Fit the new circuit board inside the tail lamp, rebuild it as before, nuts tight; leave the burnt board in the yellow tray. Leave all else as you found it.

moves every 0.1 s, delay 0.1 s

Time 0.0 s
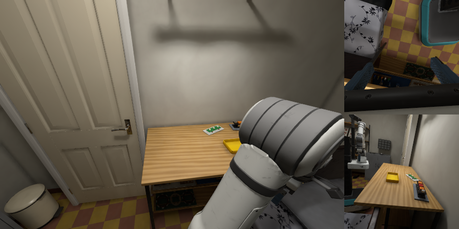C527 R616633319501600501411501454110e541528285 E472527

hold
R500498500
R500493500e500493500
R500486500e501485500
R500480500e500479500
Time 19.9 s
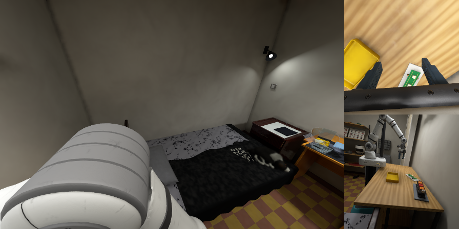C527 R407647258500600500461500408076e479531268 E472527

R504500489 B502475507
R502500494500499500500 B500475508
R501500496
R501500497
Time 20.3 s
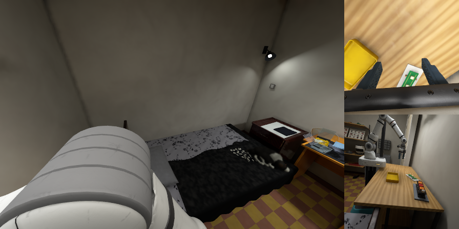C527 R408647254500600500463500407076e480531267 E472527

R501500497 B498475505
R501499498 B499475503
R501500499 B500475501
R502500497 B500475500
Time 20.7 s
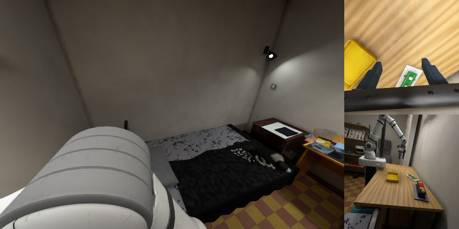C527 R409647253500600500463500407076e480531266 E472527

R503500495 B501475499
R503500493 B502475498
R503500492 B503475498
R504500490500499500500 B504475498
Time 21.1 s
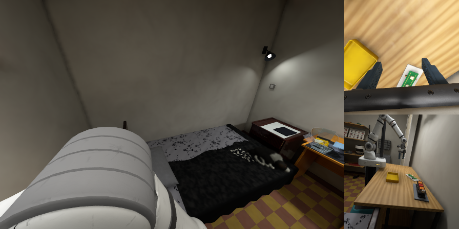C527 R410647251500600500464500407076e480530266 E472527

R504500488 B504476498
R505500487500498500500 B505476500
R506499485 B506476498
R505500486 B506476501
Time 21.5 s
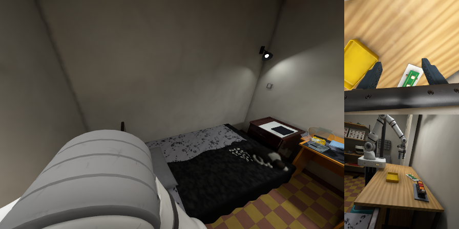C527 R412647246500600500465500406076e481530264 E472527

R505500484500498500500 B506476502
R506500482500497500500 B507476501
R507500484 B508476501
R507500485499499500500 B508476503
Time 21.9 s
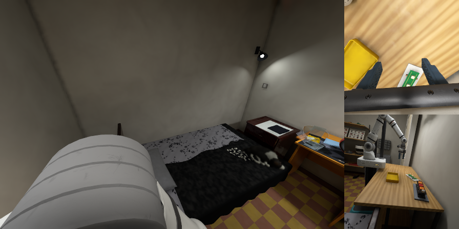C527 R414647239500600501468500405076e482530262 E472527

R507500483500498500500 B508477504
R507500482500498500500 B508477504
R507500484500498500500 B508477503
R506500486 B508477503
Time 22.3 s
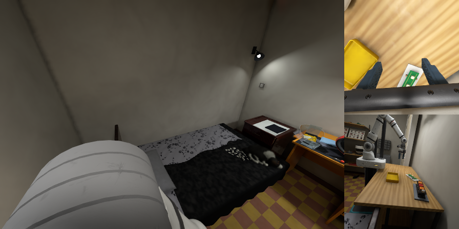C527 R417647231500600500470500405076e483530260 E472527

R506500486500498499500 B508477502
R506500486 B508477503
R505500487500499500500 B507477502
R505500488 B507478502
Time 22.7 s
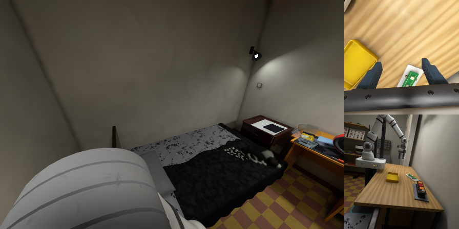C527 R420647225500600500473501404076e484530257 E472527

R505500488499499500500 B507478501
R505500491499499500500 B507478502
R504500491500499500500 B506478501
R504500492500499500500 B505478502
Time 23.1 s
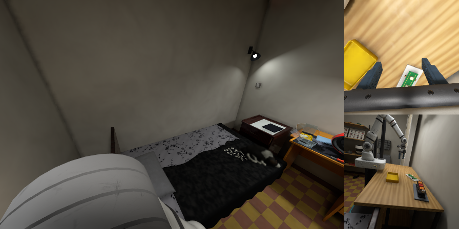C527 R422647220500600500474500403076e485530256 E472527

R503500492500499500500 B504478501
R503500494 B503478500
R502499496 B503478499
hold
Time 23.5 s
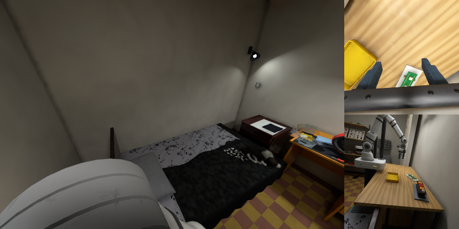C527 R423647217500600500475500403076e485530255 E472527

R500500499 B501478499
hold
hold
hold
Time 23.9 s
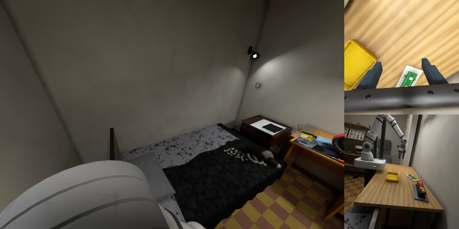C527 R423647216500600500475500403076e485531254 E472527

B500500500
hold
hold
hold
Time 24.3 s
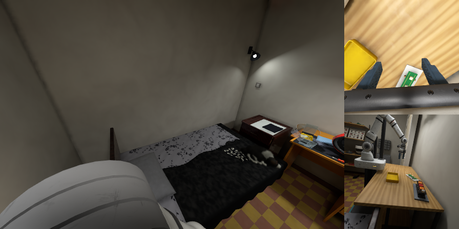C527 R424647216500600500475500403076e485531254 E472527

hold
hold
hold
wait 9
E511504
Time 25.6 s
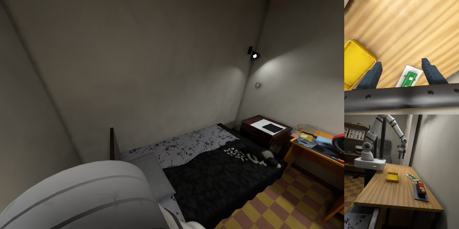C527 R423647216500600500475500403076e485531254 E472527

E535511
E567521
E599532
E626540
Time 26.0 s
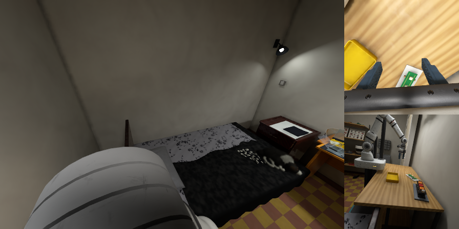C530 R423646229500600500459500409076e490529256 E482530

E644546
E651549
E648548
E633543
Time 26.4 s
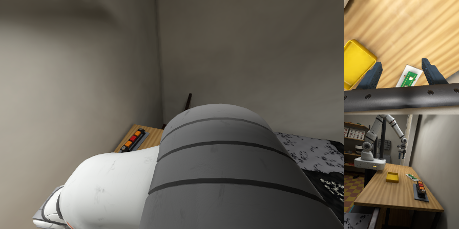C541 R438641272500600500414500449076e509525256 E517541

E609535
E576524
hold
hold
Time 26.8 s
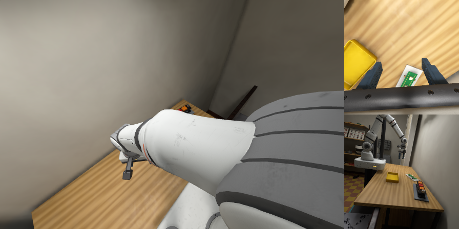C550 R464638295500600500400500492076e520521250 E543549

hold
hold
hold
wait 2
R503500506500502500500
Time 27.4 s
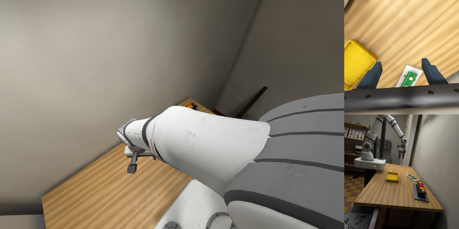C550 R466638297500600500400500496076e521521249 E545550

R507500514500504500500
R514500527500507500500
R520500539500510500500
R525500549500513500500
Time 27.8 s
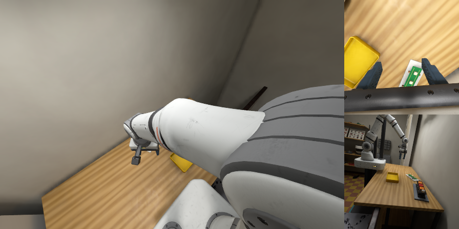C550 R471638305500600500400500504076e522522252 E545550

R528500554500514500500
R529500556500515500500
R529500557501515500500
R529500557501515499500
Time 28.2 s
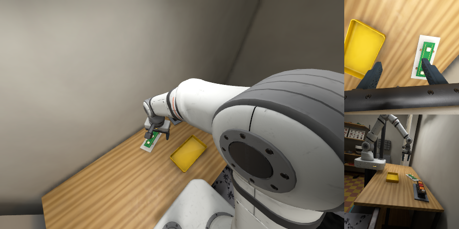C550 R483638328499600499403500525076e523525263 E545550

R529500557501515499500
R529500557500516500500
R528500557500516500500
R528500558501515499500
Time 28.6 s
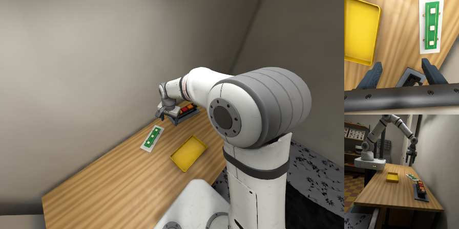C550 R496638353499600499412500547076e526531277 E545550

R528501557501515499500
R529503557501515500500
R529508557501515500500
R529520557501515500500
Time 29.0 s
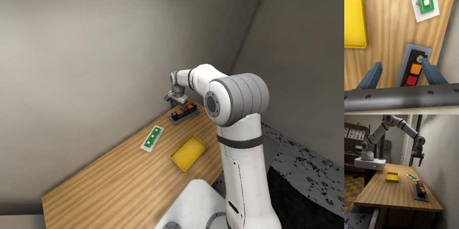C550 R509639377500600500424500565076e530542293 E545550

R528533556501515500500
R525541552501514500500
R522543544500512499500
R515534531500508499500
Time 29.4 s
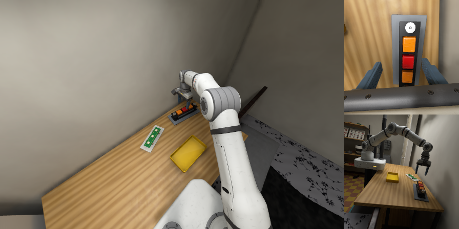C550 R521653400500600499440500580076e534563311 E545550

R509522519501505500500
R503509508
hold
hold
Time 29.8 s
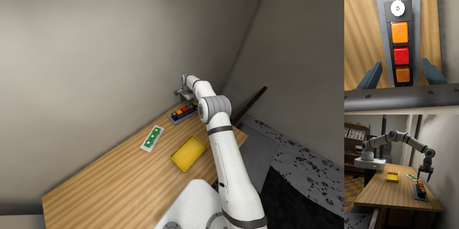C550 R525661407500600500445500584076e536578318 E545550

hold
R500500500
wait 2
R500511500
R500523500
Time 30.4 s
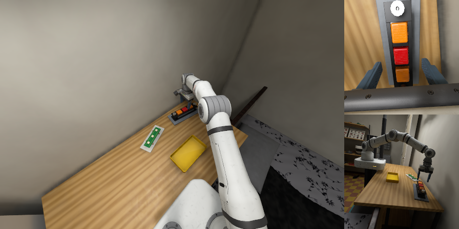C550 R525661407500600500445500584076e536578318 E545550

R500534500500501500500
R501537500
R501533499500501500500
R501527500
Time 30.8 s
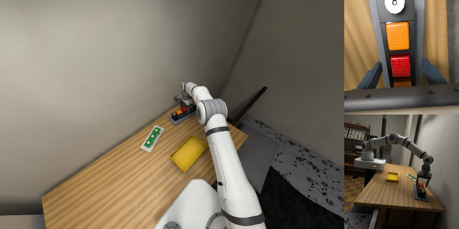C550 R525676407500600500446500584076e536584321 E545550

R500520500
R500515500
R500509499500501500500
hold
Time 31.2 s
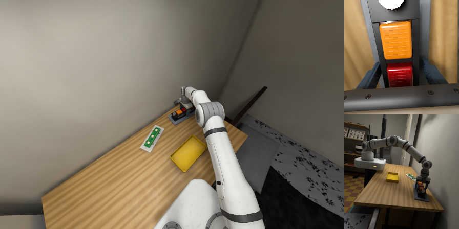C550 R525684407500600500447500585076e536590322 E545550

R500500500
R500499500500500500474
hold
R500500500
hold
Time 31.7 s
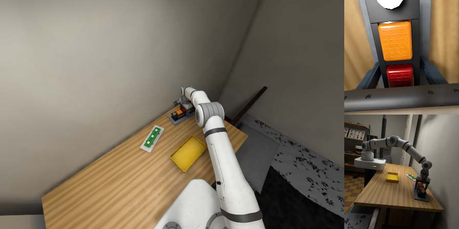C550 R525685407500600500447500585075e536590322 E545550

hold
hold
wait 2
R500499499
R500499497
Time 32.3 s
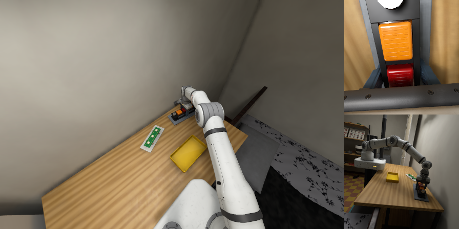C550 R525685407500600500447500585060e536590322 E545550

R501499495
R501499493
R502499491
R502499489
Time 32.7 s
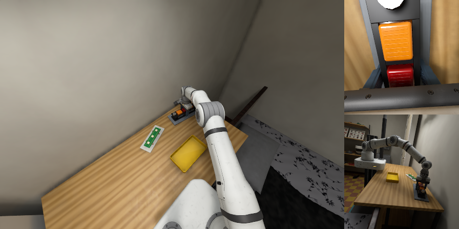C551 R526685406500600500447500585060e536589321 E545550

R502499488
R502499490
R502499490
R502499489
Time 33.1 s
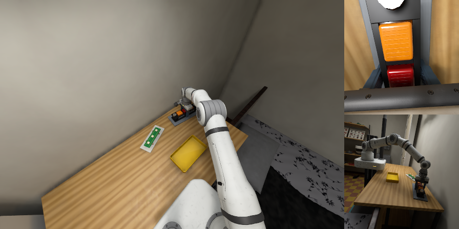C550 R526685404500600501447499585060e536585320 E545550

R502499488499500500500
R502499489
R502499490
R502499488
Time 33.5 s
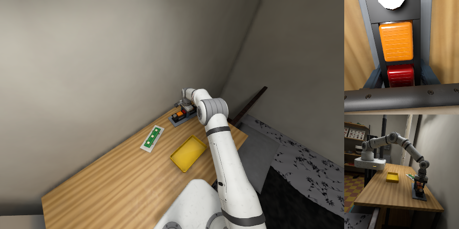C550 R526685402500600501447499585060e536583319 E545550

R503499487
R502499490
R502499492
hold
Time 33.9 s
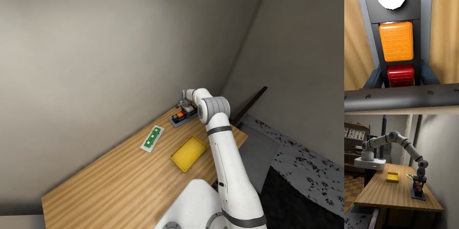C550 R527685400500600501447499585060e536580319 E545550

hold
hold
R502499491
R502499490
R502499489
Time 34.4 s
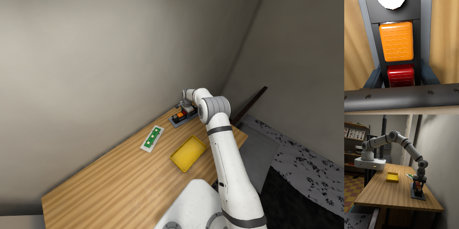C550 R527685400500600501447499585060e537579318 E545550

R502499491
hold
R501499493
R501499496
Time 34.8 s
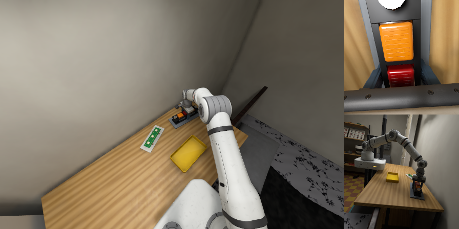C550 R527685398500600502447499585060e537578318 E545550

R500499499
hold
R500499500
hold
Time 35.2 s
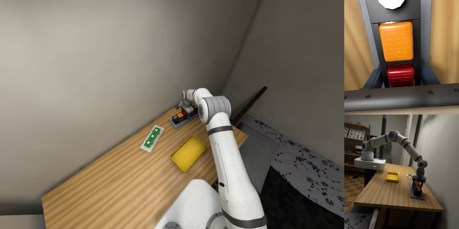C550 R527685399500600501447499585060e536579319 E545550

hold
R500499500499500500512
hold
hold
hold
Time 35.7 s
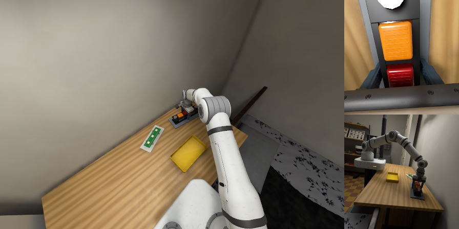C550 R527685399500600501447499585072e537579319 E545550

hold
hold
R500492500
R500482500
R500468500
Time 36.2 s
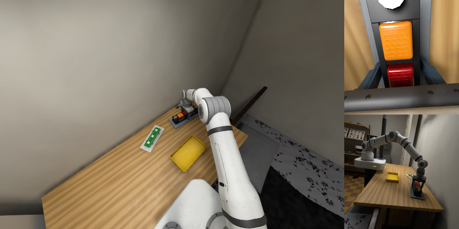C550 R527684399500600500447500585072e537579319 E545550

R499457499500501500500
R496458497500508499500
R492467494500517499461
R485481490500533500500
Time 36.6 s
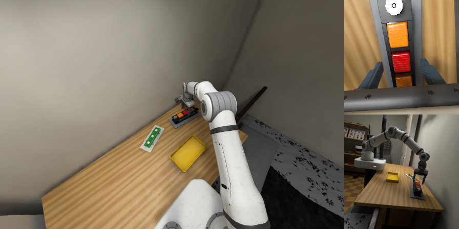C550 R526668399500600500451500587072e536570315 E545550

R479492487500548500500
R475498484500555500500
R475499484500556500500
R475499484500556500500
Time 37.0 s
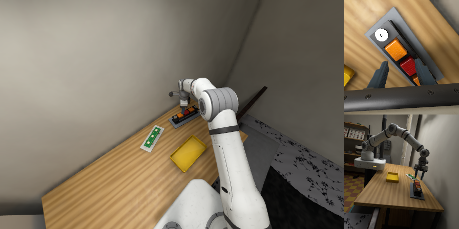C550 R518663394500600500513500599046e533564311 E545550

R476500484500555499500
R479500486500547499500
R485499490501535500500
R492500495500520500500
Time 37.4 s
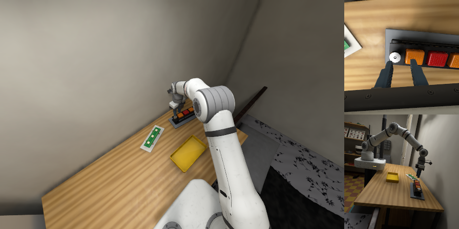C550 R508663387500600500579500561033e527560307 E545550

hold
hold
hold
hold
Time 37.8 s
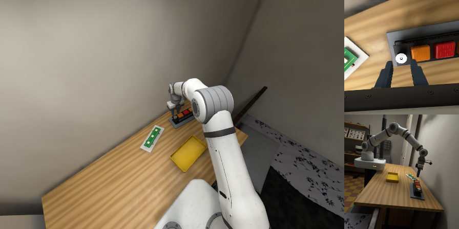C550 R506663386500600500589500546033e526560307 E545550

hold
hold
R500507499
R500514499
R499518500
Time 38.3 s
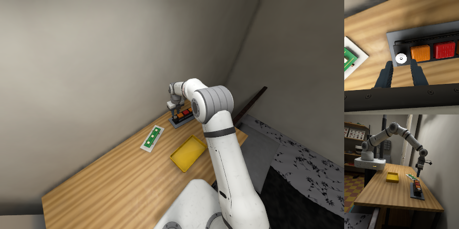C550 R506664386500600500588500547033e526560307 E545550

R499517500
R499511500
R500505500
hold
